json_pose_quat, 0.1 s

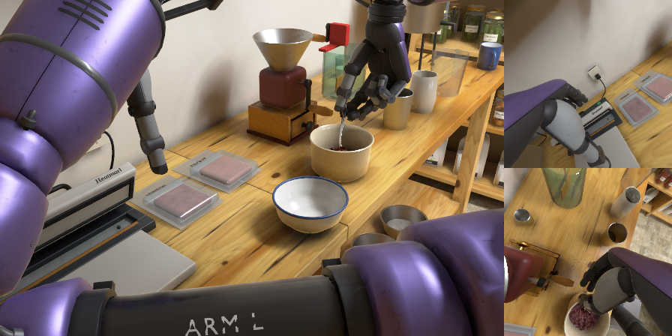R 636 -301 127, 20 64 -74, -19 -72 -67, 20, tips 27 58 217, 41 104 219, 11 103 219, -17 70 115, -37 68 104. L 736 333 248, 0 0 -100, -100 0 0, 168, tips 26 19 216, 37 -182 218, 7 -183 219, -22 -184 213, -49 -181 180. Camera 86 727 613, 57 -65 -50, -77 -64 -3
{"right": {"position": [0.636, -0.301, 0.127], "rotation": [0.353, -0.925, 0.125, -0.062], "gripper": 0.020, "thumb": [0.027, 0.058, 0.217], "index": [0.041, 0.104, 0.219], "middle": [0.011, 0.103, 0.219], "ring": [-0.017, 0.070, 0.115], "little": [-0.037, 0.068, 0.104]}, "left": {"position": [0.736, 0.333, 0.248], "rotation": [0.001, -0.708, 0.706, 0.002], "gripper": 0.168, "thumb": [0.026, 0.019, 0.216], "index": [0.037, -0.182, 0.218], "middle": [0.007, -0.183, 0.219], "ring": [-0.022, -0.184, 0.213], "little": [-0.049, -0.181, 0.180]}}

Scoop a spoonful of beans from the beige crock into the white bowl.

{"right": {"gripper": 0.013, "thumb": [0.027, 0.061, 0.217], "index": [0.041, 0.100, 0.219], "middle": [0.011, 0.098, 0.219], "ring": [-0.017, 0.070, 0.116], "little": [-0.036, 0.069, 0.104]}, "left": {"rotation": [0.001, -0.708, 0.706, 0.001]}}
